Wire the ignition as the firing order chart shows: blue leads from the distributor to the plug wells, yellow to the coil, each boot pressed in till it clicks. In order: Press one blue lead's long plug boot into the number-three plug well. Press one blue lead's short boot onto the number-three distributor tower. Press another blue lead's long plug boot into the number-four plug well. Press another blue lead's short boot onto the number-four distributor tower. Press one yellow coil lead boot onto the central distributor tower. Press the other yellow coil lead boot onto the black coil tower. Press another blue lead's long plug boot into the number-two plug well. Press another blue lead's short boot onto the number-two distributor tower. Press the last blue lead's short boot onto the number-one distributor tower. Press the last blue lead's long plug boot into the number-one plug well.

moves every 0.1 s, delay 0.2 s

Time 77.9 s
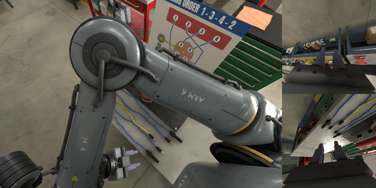C564 R495645252561579512482499598035e488539290 L387645232440579489518500402027e403539196 E453564

B500501498
B501502491
B502505481
B502507470
B503510461
B504512452
B505514445
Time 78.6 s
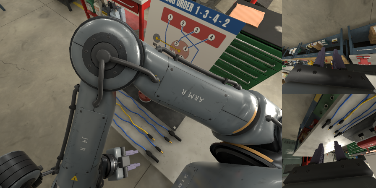C564 R495645252561579512482500598035e488539290 L387645232440579489518500402027e404539196 E453564

B506515438
B506517432
B506518427
B507518424
B508519422
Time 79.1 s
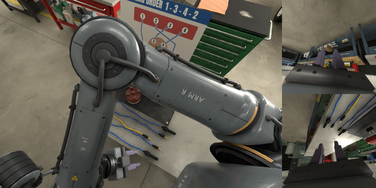C564 R495645252561579512482500598035e488539290 L387645232440579489518500402027e403539196 E453564

B508520421
B507519421
B507518423
B507518427
B506517432
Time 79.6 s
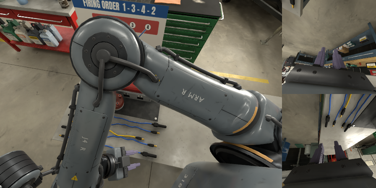C564 R495645252561579511482500598035e488539290 L387645232440579489518500402027e404539196 E453564

B505516438
B505514444
B504512451
B503510460
B503507469
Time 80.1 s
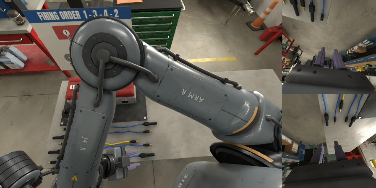C564 R495645252561579511482500598035e489539291 L387645232440579489518500402027e403539198 E453564

B502505479
B501503489
hold
hold
hold
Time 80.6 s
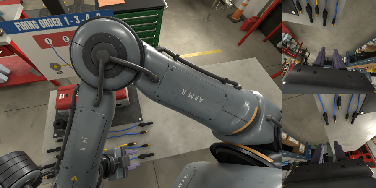C564 R495645252561579512482500598035e488540290 L387645232440579489518500402027e404539196 E453564

hold
hold
R500504500e500504500 L500504500e500504500
R500510500e500510500 L500510500e500510500
R500516500e500516500 L500516500e500516500
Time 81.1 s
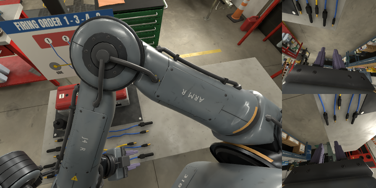C564 R495645252561579512482500598035e488539290 L387645232440579489518501402027e403538196 E453564

R500521500e499521500 L500521500e500520501
R500525500e499523499 L500525500e499523502
R500524500e499523499 L500524500e499523502
R500521500e500521500 L500521500e500521501
R500520500e500520500 L500519500e500520500
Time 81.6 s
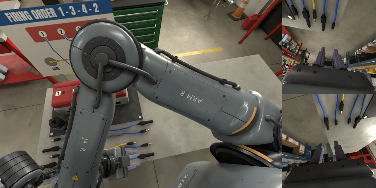C564 R495647252561579512482500598035e487539290 L387647232440579489518500402027e403538197 E453564

R500518500e501518500 L501518500e500519499
R500519500e500520500 L500520500e500520500
R500520500e500520500 L500520500e500520500
R500519500e500519500 L500519500e500519500
R500519500e500519500 L500519500e500519500
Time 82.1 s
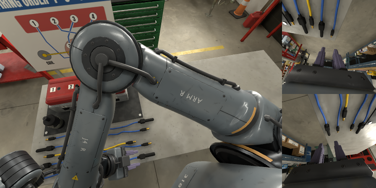C564 R495647252561579512482500598035e487540290 L387647232440579489518500402027e403539197 E453564

R500519500e500519500 L500518500e500519500
R500518500e500519500 L500518500e500519500
R500517500e501517500 L500517500e500517499
R500513500e502514501 L500513500e501514497
Re502508501 L500506500e501508498
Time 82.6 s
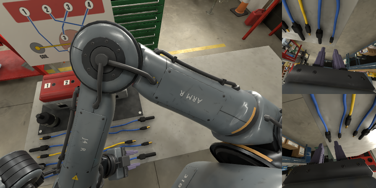C564 R495647252561579512482500598035e487540290 L387647232440579489518500402027e403539197 E453564

hold
hold
R500501500
hold
E501500
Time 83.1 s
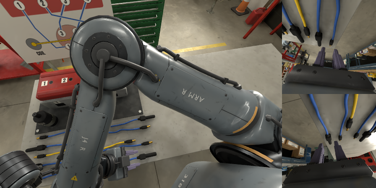C564 R495645252561579512482500598035e488539290 L387645232440579489518501402027e404539196 E453564

E514500
E541500
E574500
E600500
E611500
E602500
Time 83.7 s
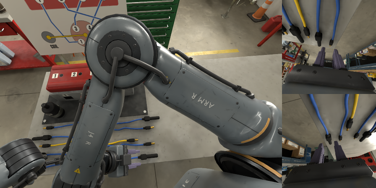C564 R497645252562579503496500600035e495540292 L387645249439579498504500400027e398539211 E461564

E576500
hold
hold
hold
hold
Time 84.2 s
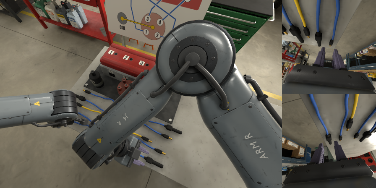C564 R503645252556579473543500590035e520540288 L404645300445579527457500410027e397539261 E489564

hold
hold
hold
R507502497 L493502501
R513506494 L486506503
R513514493 L486514503
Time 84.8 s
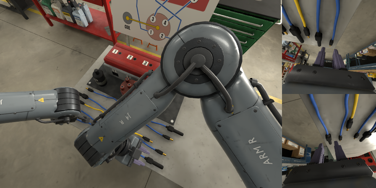C564 R504645252555579472545500589035e521540287 L406645302445579528455500411027e397539263 E490564

R510521494e502520509 L489520502
R506522497e501525509 L494522501
R502519500e499521506 L498519500
R500513501 L500513500
R499508500 L500507501
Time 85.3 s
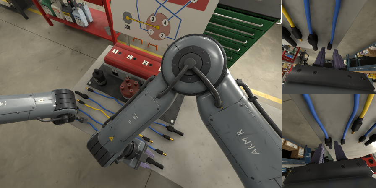C564 R509654249555579472545500589035e523547291 L400654303445579528455500411027e394544263 E490564

L500504500
R500501500
hold
R500500500500500500465 L500500500499500500473
hold
hold
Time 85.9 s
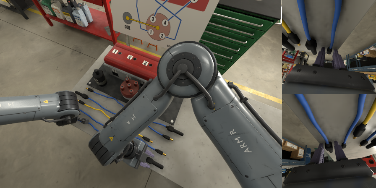C564 R509657249555579472545500589035e522551292 L400657304445579528455500411027e394547265 E490564

hold
hold
hold
hold
hold
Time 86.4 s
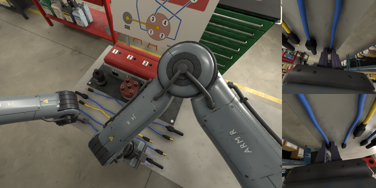C564 R509657249555579472545500589016e522551291 L400657304445579527455500411014e394547265 E490564

R501491501 L501491501
R502482503 L502482502501500500500
R504476509500500501500 L503477507503500497500
R506473514501498501500 L504476510505499493500
R508472519504495503500 L507476513507498489500
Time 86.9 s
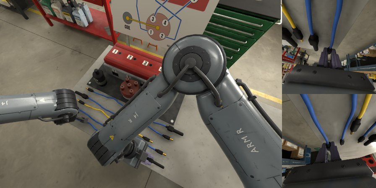C564 R510652250555579472545500589015e524548292 L400652304446579528455501411014e394544264 E490564

R510473522507492506500 L508477515508498486500e472495469
R511475526509490508500 L509480516508499484500e467506466
R511478527509489509500 L509483515509499484500e467513466
R510480527509489510500 L509484514509498484500e472516469
R510480528509489511500 L509485514508498483500e477513470
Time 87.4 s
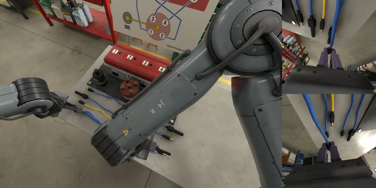C564 R515638262548587489533493594015e535532291 L404640312465585538461524411014e381541249 E490564

R510481530508490511500 L509485513507498483500e481510472
R509481530508490511500 L509485511506498483500
R508482530507491512500 L509486510506498483500
R508482530506491512500 L509486508505498483500
R507482531506492513500 L509486506504498483500
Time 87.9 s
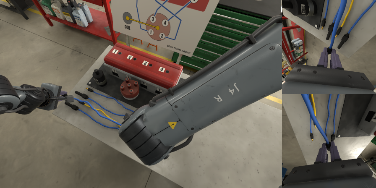C564 R520627278529595511516483597015e555518288 L409632319491587549476546415014e369547234 E490564

R506481532506493513500e555495489 L509485505504497483500
R506481532505495513500e555500488 L509486503503496482500
R505482531503496514500e555507489 L509485501502496482500
R503482531503497514500 L509485500502496483500
R503482532503499515500 L510485499501495483500
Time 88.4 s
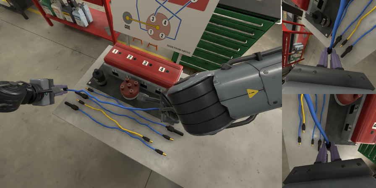C564 R524617295502597523509477597015e585514283 L414623322515582556498557418014e364553223 E490564

R503483531502501515500 L512486498500494483500
R502483531501503515500 L513486497499493483500
R500484530501505514500 L514487497498492484500
R499484528501508514500 L515487496498491485500
R499485527501510514500 L517488496498491485500
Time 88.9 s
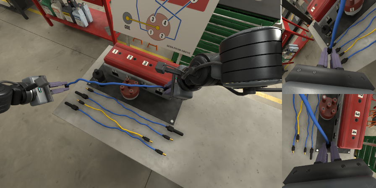C564 R525607313475593527517477596015e610524277 L421616320534573559526553419014e361557215 E490564

R499487526501511514500e516512493 L518490496497490486500
R498489524501512513500 L519491497497489487500
R498490522501513512500 L521491498497489488500
R497492519502514512500 L523494498497489489500
R497494517502515511500 L524495499497489489500e503493510
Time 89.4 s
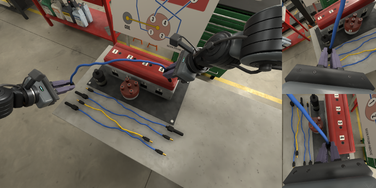C564 R524600327459584535541483590015e620531274 L431610318541566563553538425014e361558213 E490564

R497496516502515510500 L526497499497489490500
R496496515502515510500 L527498501497488491500
R495498513502515509500 L529499502497488492500
R495500512502516508500 L531500502497488492500
R495501512503516508500 L533502503497487492500
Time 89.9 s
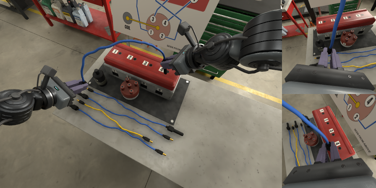C564 R522597336455574550567491574015e622535274 L445608318538563568575522437014e363555220 E490564

R495502511504516507500e487495509 L534504505498487493500e521484541
R494504511504516507500e483493511 L536505506498487493500e528482546
R493506510504515506500 L537506507498486493500e535484550
R494508510503512505500 L536509508498486494500e542485551
R495509509502508503500 L535510509499488495500e545488547
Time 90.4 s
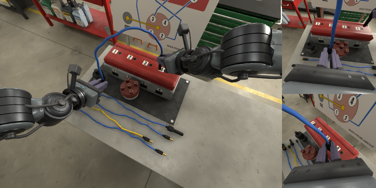C564 R519599342463565567587498549015e616534279 L464610321530561573590507457014e373547241 E490564

R495510508501504501500 L529510509500492497500e538494536
R495511507 L521511509500496498500e525500523
R496509506 L512510507e514504513
R498507504 L506507505
R499504502
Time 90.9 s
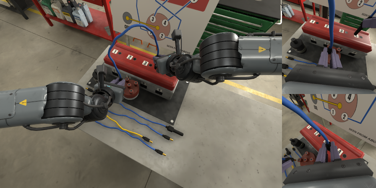C564 R516604347469562572592500540015e608534285 L479615326522561576596500472014e393543262 E490564

L501501501
L500500500
hold
hold
hold
hold
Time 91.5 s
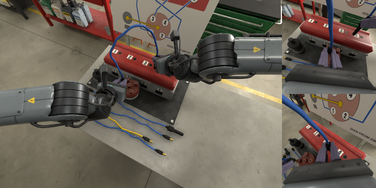C564 R516605348468562572592500540015e608535286 L480616327522561576596500472014e395544264 E490564

R496501506 L502502508
R493503513 L504503515499500500500
R492504518 L505505519
R492505518 L505505519
R493504513 L504505515
R496504508 L503504509
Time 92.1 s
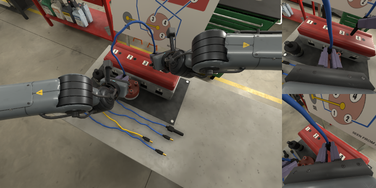C564 R513607354468562572592500540015e605536288 L482618333522561576596500472014e397546266 E490564

R498504503 L501504504
R500504501 L500504501
R500504500 L500504500
R500505500 L500505500
R500506500 L500506500
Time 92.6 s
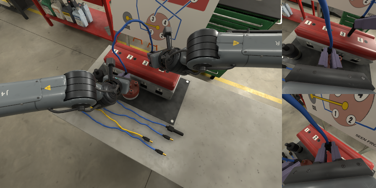C564 R512609357468562572592500540020e602538291 L483620337523561576596500472014e398548268 E490564

R500506500 L500506500
R500503500 L500505500
hold
hold
R500507500e497501502 L500505500
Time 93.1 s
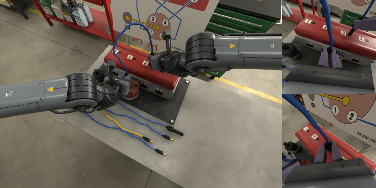C564 R512611357469562572592500540022e602539291 L483622337522561576596500472014e398550268 E490564

R500515500e498504503 L500507500
R499519500 L500508500
R499519499 L500509500
R499520500 L500511500
R500523500 L500513500
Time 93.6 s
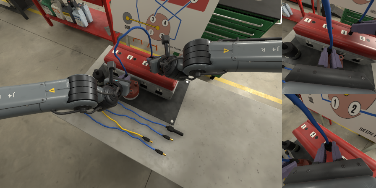C564 R512617357469562572592500540022e601541292 L483624337522560576596500472014e398551268 E490564

R500519500 L500512501
R499515500 L500512500
R499510500
hold
hold
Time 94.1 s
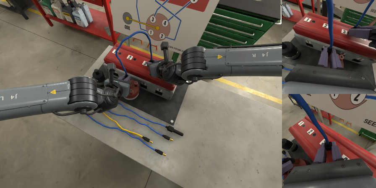C564 R512623357469561573592500540022e601545294 L483625337523559577596500472014e398552268 E490564

R499506500 L500507500
R499501500 L500502500
R499499500 L500500500
R499498500 L500498500
L500498500499500501500
hold
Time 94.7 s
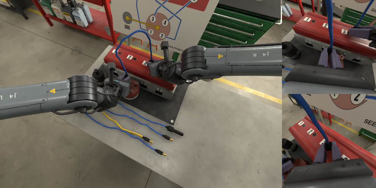C564 R512622357469562572592500540022e601545294 L483625337523561576596500472014e398551269 E490564

hold
R499499500 L500499500
R499500500500500500511 L500501500500500500510e501497500
L500501500500500500506
hold
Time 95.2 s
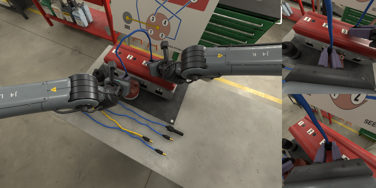C564 R512622357469562572592500540022e601545294 L483625337522562576596500472014e398551269 E490564

hold
hold
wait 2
R501501500
hold
hold
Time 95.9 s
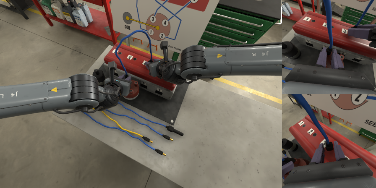C564 R511622357469562572592500540033e601545294 L483625337522562576596500472020e399551269 E490564

hold
R503496492 L498496495
R507492484 L496492489
R510487477499499501500e515489488 L495488484500501500500
R512485472497498501500 L493486480500502502500
R510487469493496501500 L487485478500506507500
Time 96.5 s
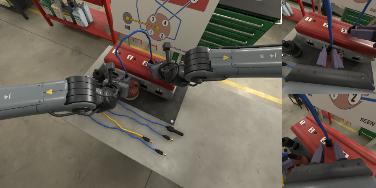C564 R514620352468562572592500540033e603544292 L482623333522562576596500472020e398549268 E490564

R505491468488493502500 L481487480500510511500
R501496469485490503500 L476491484500511513500
R499498471485489503500 L473495487500512513500
R497501472485489502500 L473497490499512513500e479493475
R495502472486488502500 L472499492499511514500
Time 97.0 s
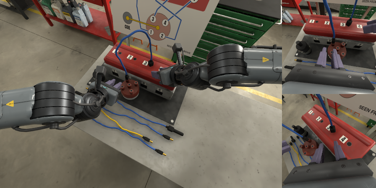C564 R517615335458572555586512550033e615541283 L472616323523565572589516457020e389543259 E490564

R496503473487488501500e507500494 L471501494499511515500
R497504474488488500500 L472502495499511515500
R496504475489488499500 L472503496499510515500
R496504475490488498500 L472504497499510514500
R497505476491488497500 L473505498498510515500
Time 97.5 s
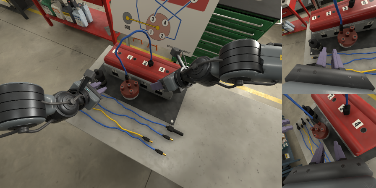C564 R515616320447581525573527563033e620542279 L457616319519572567570538439020e379541246 E490564

R498505477492488496500 L474506498498509515500
R499504478493489494500 L475506499498509515500e499495494
R500504478494489493500 L476507500497509515500
R500505479494490492500e484488507 L477507501496508516500
R501505480494490491500e481486508 L479508501496508516500
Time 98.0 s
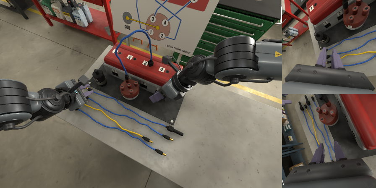C564 R514618307452587501560533573033e617540281 L442619318510578561544552427020e375541240 E490564

R502505482496491490500e478486509 L480508503496508515500
R502505483496491489496e476486509 L482509503495508515504
R503506483496491488500 L484509503495508516500
R504506484497492487500 L486508504495508516500
R505506486498493486500 L488508506494508515500
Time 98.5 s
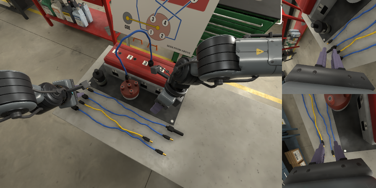C564 R515621297470594485552529580033e607533286 L431624319495584554516554417020e378537243 E490564

R506507487497494485500 L490509506494508515500
R507507489497494484500 L492509507494508515500
R508508490498494483500 L495510508493508514500
R509509492498495483500 L498510509493507514500
R510510493497496483500 L500509510493507515500
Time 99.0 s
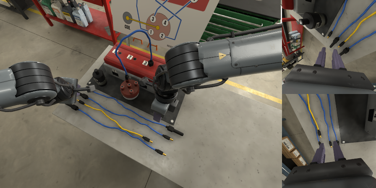C564 R518625289500598478548519586029e588526290 L425628323478586547487545412024e387534252 E490564

R512511494497497482500e455496503 L503510512492508514500e534497525
R513513496498497482500 L505511512492508514500
R512514498498497482500 L506511513492508514500
R513516498497497483500 L508513512492508513500
R512517499497498484500 L510513512493508512500
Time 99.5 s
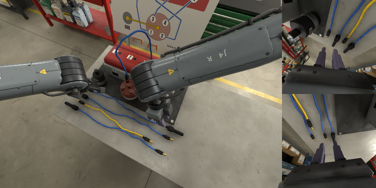C564 R524631286533591475547507588029e565524293 L427634329461583539464525410024e404534266 E490564

R510517500498499486500 L509514510494507511500
R508517501499500492500 L507514508495505508500
R506516501500500497500 L505514506496504505500
R504513501 L504512504498502503500
R502510500 L502509501
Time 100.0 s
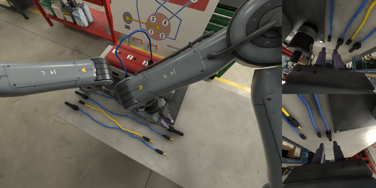C564 R530641286554579472546500589029e546532295 L431642335449579534450506413024e421540276 E490564

R501505500500500500500 L500505500
R500502500
hold
hold
hold
R506501496 L494502504
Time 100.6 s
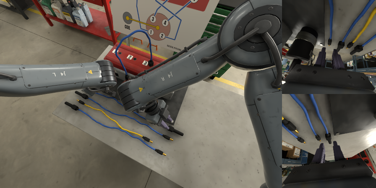C564 R531644286555579472546500589029e545535296 L431645335448579534449504414024e424543278 E490564

R512505493 L487506507
R513513494 L487514507
R510520495499500499500 L491520505
R505521497 L495522502
R501519499 L499519501e497516503
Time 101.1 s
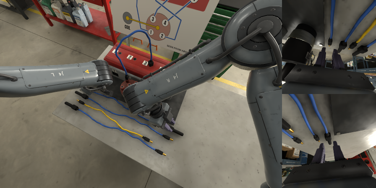C564 R535648284555579472545500589029e548537297 L427650338448579534449504414024e423545278 E490564

R500513500 L500513500e495515502
R500507500 L500507500e494510500
R500503501 L500503500
hold
R500500500
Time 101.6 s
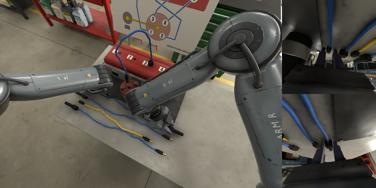C564 R536656283555578472545500589029e546543299 L426657338448579534449504414024e421553280 E490564

R500500500500500500471 L500500500500500499476
hold
hold
hold
hold
hold
